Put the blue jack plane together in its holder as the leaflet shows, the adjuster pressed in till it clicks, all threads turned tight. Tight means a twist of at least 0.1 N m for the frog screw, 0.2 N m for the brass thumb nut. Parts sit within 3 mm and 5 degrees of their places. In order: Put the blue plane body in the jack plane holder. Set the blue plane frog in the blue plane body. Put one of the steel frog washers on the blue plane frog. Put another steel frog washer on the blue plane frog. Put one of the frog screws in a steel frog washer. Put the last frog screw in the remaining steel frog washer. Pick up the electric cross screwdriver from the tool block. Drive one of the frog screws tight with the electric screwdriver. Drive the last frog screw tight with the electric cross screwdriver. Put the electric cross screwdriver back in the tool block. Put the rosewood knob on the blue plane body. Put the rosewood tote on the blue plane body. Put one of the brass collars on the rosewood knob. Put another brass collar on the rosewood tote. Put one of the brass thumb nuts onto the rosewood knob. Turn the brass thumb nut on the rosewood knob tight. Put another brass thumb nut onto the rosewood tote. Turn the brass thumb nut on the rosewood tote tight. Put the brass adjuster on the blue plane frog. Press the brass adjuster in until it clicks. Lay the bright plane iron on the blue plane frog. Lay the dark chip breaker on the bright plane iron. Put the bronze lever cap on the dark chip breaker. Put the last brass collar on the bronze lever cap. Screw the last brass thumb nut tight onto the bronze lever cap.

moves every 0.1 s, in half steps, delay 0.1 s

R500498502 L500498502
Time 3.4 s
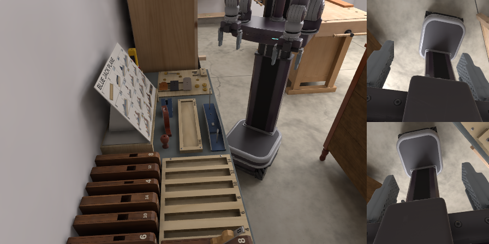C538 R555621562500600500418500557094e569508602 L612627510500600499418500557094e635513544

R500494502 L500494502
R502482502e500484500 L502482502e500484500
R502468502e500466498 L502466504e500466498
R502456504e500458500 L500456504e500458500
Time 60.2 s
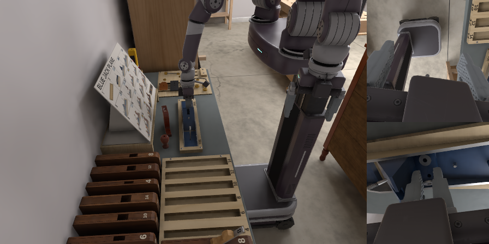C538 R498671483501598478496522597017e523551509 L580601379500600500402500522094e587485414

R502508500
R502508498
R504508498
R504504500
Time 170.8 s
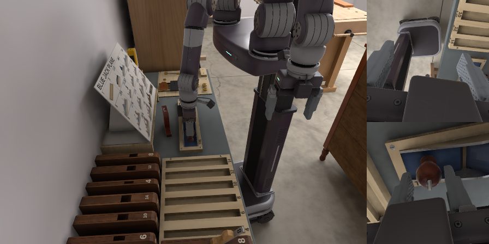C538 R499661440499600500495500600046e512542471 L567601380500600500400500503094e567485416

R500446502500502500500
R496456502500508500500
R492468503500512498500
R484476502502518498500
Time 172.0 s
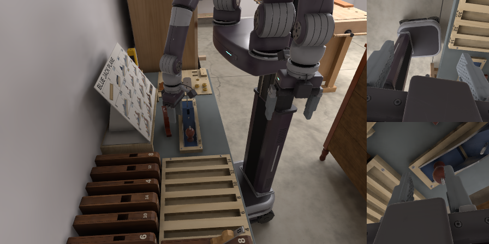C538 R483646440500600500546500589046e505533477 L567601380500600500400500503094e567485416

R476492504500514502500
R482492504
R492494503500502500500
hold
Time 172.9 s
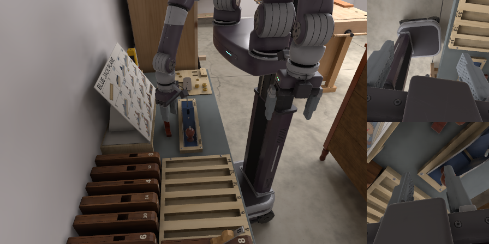C538 R479645441500600500553500585046e505533479 L566601380500600500400500504094e567485416

B468505450
B465505446
B468505450
B477503463
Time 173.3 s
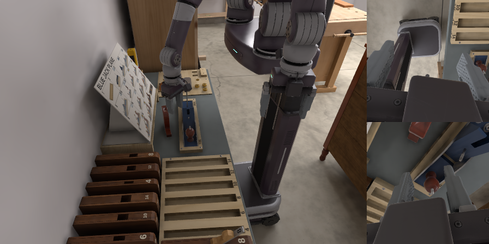C538 R487644457500600500565500576046e518533491 L564601383499600500402499519094e570485418

B489502482
hold
hold
hold
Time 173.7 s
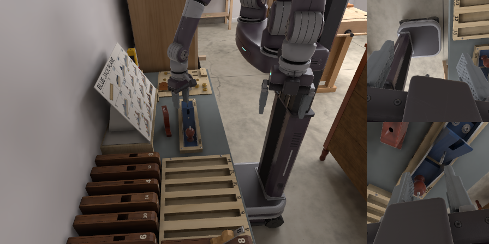C538 R489645461500600500569500572046e520533493 L562602383500600500403500524094e570485419

hold
hold
hold
hold
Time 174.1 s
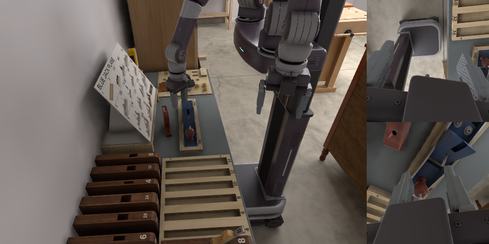C538 R489645461500600500569500573046e520533493 L562601384500600500403500524094e570485419

hold
hold
R489500507500504500497
R479502512500510500500
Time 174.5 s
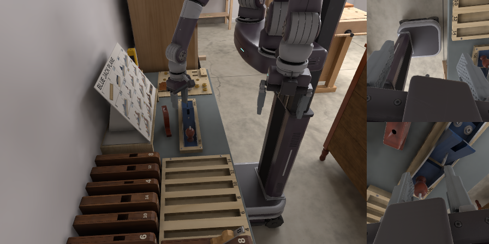C538 R489645461500600500569500573046e520533493 L562601383500600500403500524094e570485419

R475500515500520500500
R473498515500526500500
R469496515498532500500
R466496518498536502500
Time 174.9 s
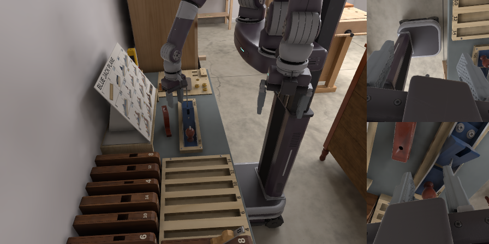C538 R483645464501600500580499560043e516535496 L562601384500600500403500524094e570485419

R466500520500536502500
R470506519500536500500
R473510515500534500500
R477512514500528502500
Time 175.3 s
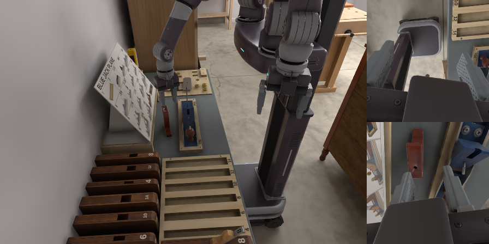C538 R476646467500600500592500538043e513538498 L562601384500600500403500524094e570485419

R479512514500518502500
R481508512500512500500
R491504509500506500500
hold
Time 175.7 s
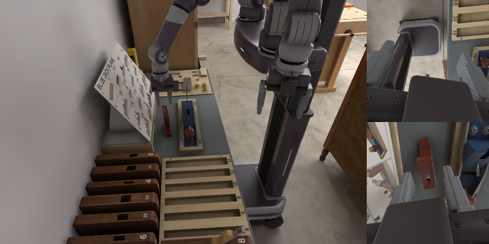C538 R470648469501600500597499523043e510542499 L562601383500600500403500524094e570485419

R502500504
hold
R502500500
R505508489
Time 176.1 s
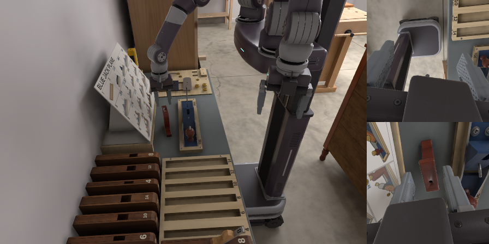C538 R470649470500600500597500522043e510543500 L562601383500600500403500524094e570485419

R508522481
R508534477
R508542477498502502500
R507542485498502502500
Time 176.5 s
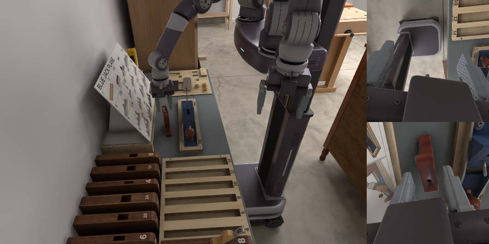C538 R471656465500600500598500522043e511551496 L562601383500600500403500524094e570485419

R504538496
R502530500
R502524502
R502512502
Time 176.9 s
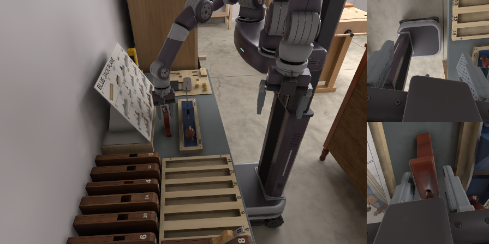C538 R472664464500600500598500521043e511558496 L562601384500600500403500524094e570485419

hold
hold
hold
R500498502500500500460
R500498502500500500460
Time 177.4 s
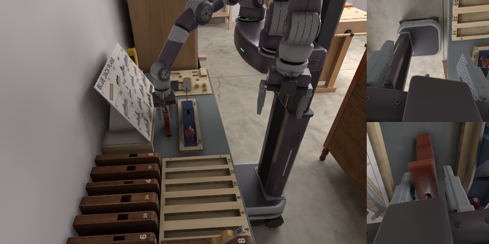C538 R472664464500600500598500521043e511558496 L562601383500600500403500524094e570485419

R502498504500500500472
hold
hold
R502498502
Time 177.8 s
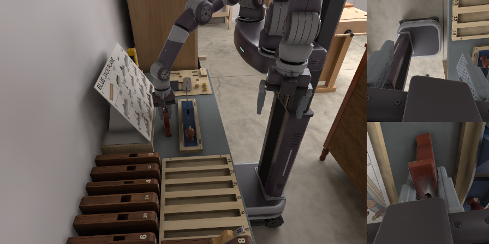C538 R472664464500600500598500521028e511558496 L562601383500600500403500524094e570485419

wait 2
R502480502
R504456504
R509434511500502500500
R518420520500504500500
